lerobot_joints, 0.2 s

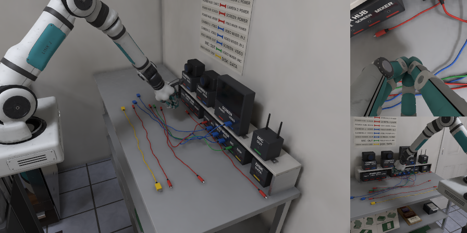R joints -24 40 105 -80 7 -91, 679 238 135, 55 11 -83, -80 -19 -56, 6, tips 0 -10 148, 9 -2 151, 7 10 149, -6 8 150, -11 -4 149. Torso joints 790. Base. Camera 245 -773 755, 34 78 -53, 92 -40 0
{"j1.pos": -23.6, "j2.pos": 40.1, "j3.pos": 104.8, "j4.pos": -80.1, "j5.pos": 7.1, "j6.pos": -91.2, "grip.pos": 4, "thumb_x.pos": 0.0, "thumb_y.pos": -10.0, "thumb_z.pos": 148.3, "index_x.pos": 8.7, "index_y.pos": -2.0, "index_z.pos": 151.3, "middle_x.pos": 6.9, "middle_y.pos": 10.3, "middle_z.pos": 148.9, "ring_x.pos": -6.0, "ring_y.pos": 8.2, "ring_z.pos": 150.0, "little_x.pos": -11.4, "little_y.pos": -3.7, "little_z.pos": 149.4, "t1.pos": 790.4, "forward.pos": 0.0, "left.pos": 0.0, "turn_left.pos": 0.0}

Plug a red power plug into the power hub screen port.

{"j1.pos": -27.3, "j2.pos": 46.1, "j3.pos": 97.3, "j4.pos": -82.8, "j5.pos": 11.0, "j6.pos": -84.2, "grip.pos": 0, "thumb_x.pos": 0.0, "thumb_y.pos": -4.0, "thumb_z.pos": 145.3, "index_x.pos": -1.3, "index_y.pos": 0.0, "index_z.pos": 146.3, "middle_x.pos": 1.9, "middle_y.pos": 2.2, "middle_z.pos": 144.9, "ring_x.pos": -1.0, "ring_y.pos": 1.2, "ring_z.pos": 145.0, "little_x.pos": -2.4, "little_y.pos": -0.7, "little_z.pos": 145.4, "t1.pos": 790.4, "forward.pos": 0.0, "left.pos": -0.1, "turn_left.pos": 0.0}
